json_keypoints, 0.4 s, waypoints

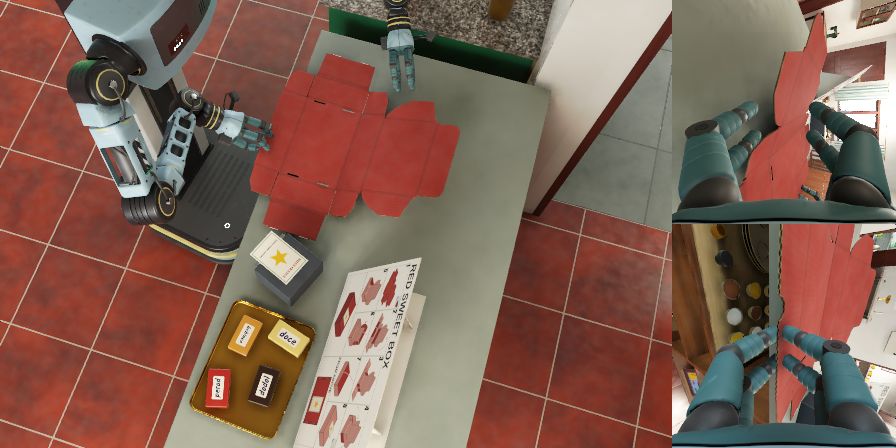R 293 -27 19, 80 23 -55, 53 14 84, 0, tips 19 -9 130, 19 5 130, -19 5 130, -19 -8 132. L 546 249 73, 49 -79 -37, 2 -42 91, 52, tips 19 34 131, 19 -35 131, -19 -34 131, -19 34 132. Base. Camera 834 -701 1685, -16 31 -94, 89 45 0
{"right": {"points": [196.4, -55.3, 84.3, 287.7, -28.8, 10.5, 298.3, -25.9, 27.2], "thumb": [18.6, -8.6, 130.5], "index": [18.6, 4.9, 129.5], "middle": [-18.6, 4.7, 129.9], "ring": [-18.6, -8.3, 131.7]}, "left": {"points": [486.4, 343.8, 117.6, 546.2, 234.3, 105.7, 545.0, 264.4, 40.3], "thumb": [18.6, 33.7, 131.3], "index": [18.6, -34.5, 130.8], "middle": [-18.6, -34.5, 130.9], "ring": [-18.6, 34.4, 131.6]}, "base": [0.0, 0.0, 0.000]}

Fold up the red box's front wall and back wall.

{"right": {"points": [189.1, -57.8, 60.9, 286.6, -29.3, -3.9, 295.7, -26.7, 14.2], "thumb": [18.6, 10.9, 119.6], "index": [18.6, -20.3, 113.8], "middle": [-18.6, -21.1, 113.0], "ring": [-18.6, 23.6, 109.4]}, "left": {"points": [496.3, 343.3, 100.4, 558.4, 234.7, 94.3, 558.9, 262.5, 28.0], "middle": [-18.6, -34.6, 131.0], "ring": [-18.6, 35.3, 131.4]}}
